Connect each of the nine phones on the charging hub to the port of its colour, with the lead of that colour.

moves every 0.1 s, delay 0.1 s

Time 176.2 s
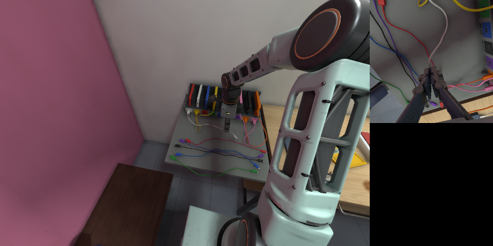C550 R558652371513599496529500596002e558525309

R498524512501483499500
R491528509501488499500
R486531508501494500500
R486527506
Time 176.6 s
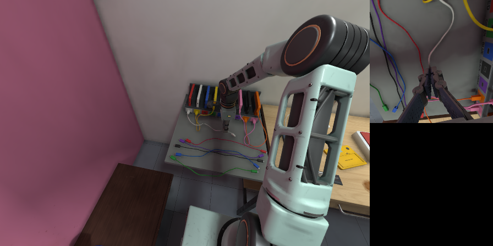C550 R557662377514599499505500600002e559532316

R488518503
R493509501
R498503500
hold
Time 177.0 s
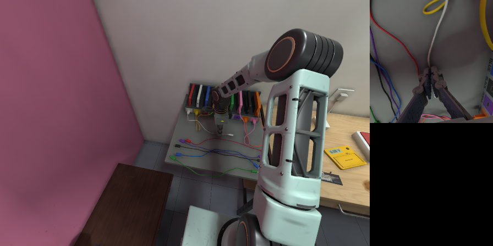C550 R552671379514599500503500600002e557537321

hold
hold
hold
hold
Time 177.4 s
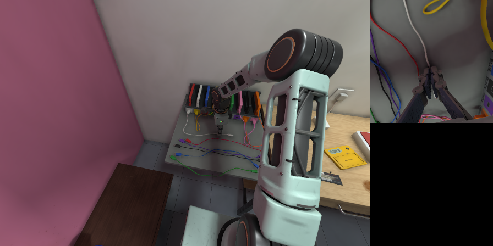C550 R552671378514599500503500600002e557537321

hold
hold
hold
hold
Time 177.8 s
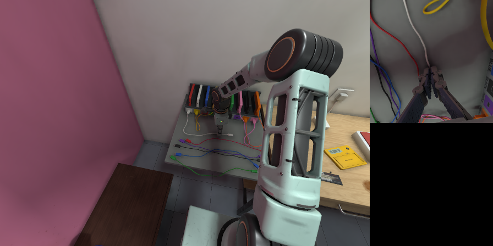C550 R552671378514599500503500600002e557537321

hold
hold
hold
hold
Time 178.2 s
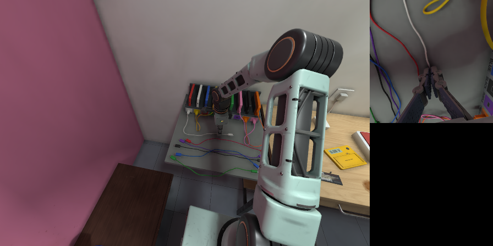C550 R552671378514599500503500600002e557537321

hold
hold
hold
hold
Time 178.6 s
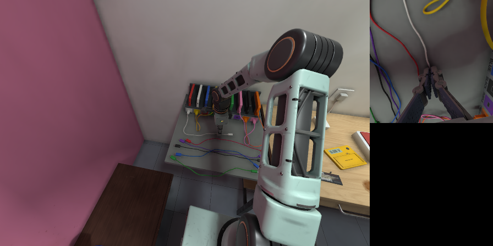C550 R552671378514599500503500600002e557537321

hold
R500500500500500500517
hold
hold
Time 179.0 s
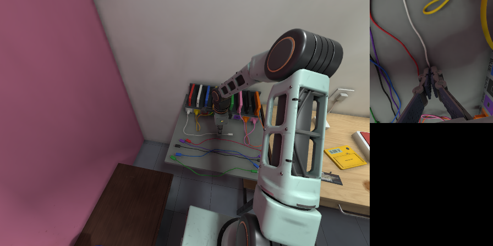C550 R552671378514599500503500600004e557537321

hold
hold
hold
R500497500
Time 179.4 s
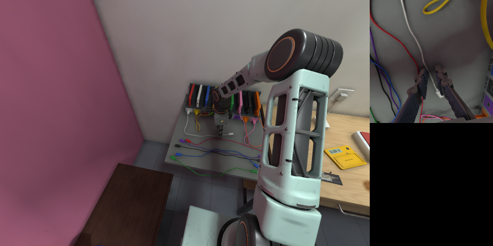C550 R552671378514599500503500600020e557537321

R500490500500501500500
R500487500501504501500
R501491501502509502500
R501495501503513503500e506497496
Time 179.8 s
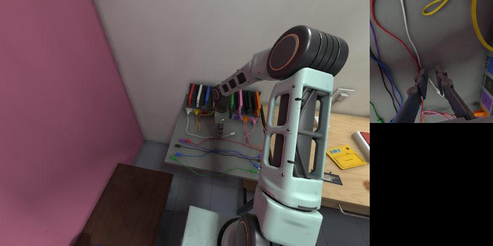C550 R552667379513599500508499600020e557534319

R501496502503516503500
R501495502504517503500
R501496502504518504500
R501496501504518504500
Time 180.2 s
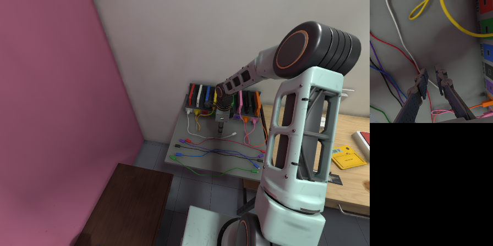C550 R553665379509600503529495596020e558533317

R502496501504518503500
R502496501504518503500
R502496501504518504500
R503496501504518504500
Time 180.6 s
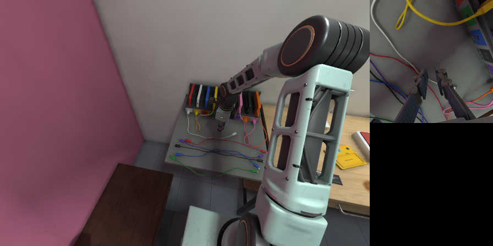C550 R553663380505600507557491582020e558530314

R504496501504517504500
R503496500504517504500
R503497500504518503500
R504497501504518503500
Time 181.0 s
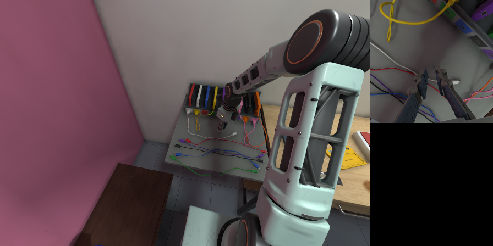C550 R555662380502599513577491563020e558527311

R504497500504517504500
R506497499504518504500
R505497500504518503500
R504498500504517503500
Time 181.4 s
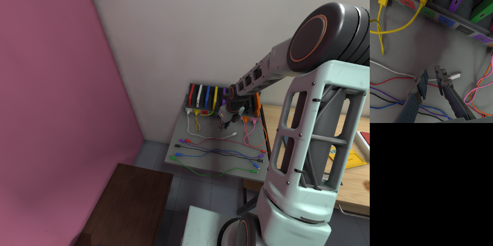C550 R557660380501598519592492538020e557525309

R505499500504517504500
R506499499504518504500
R506499499504518503500
R505499499504518503500
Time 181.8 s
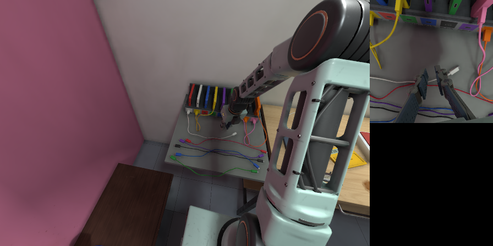C550 R559660380501597524599495515020e556523308

R505499499504518503500
R505500499504517501500
R504500499504517498500
R502500499505517496500
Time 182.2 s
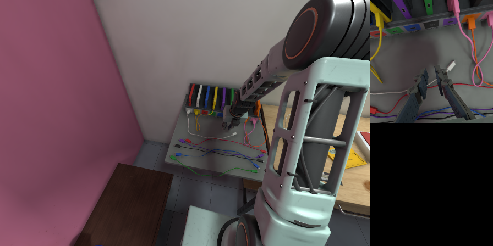C550 R561660379505595530599499488020e551522307

R502500499505517495500
R503500498504518495500
R503500499504518495500
R503500499505518494500
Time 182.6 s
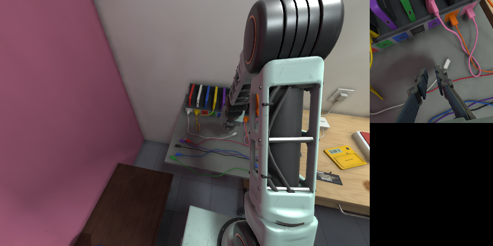C550 R562660378519593533592495462020e533522308

R503501499505517494500
R502501499504517494500
R503502499504517495500
R502502499505518495500
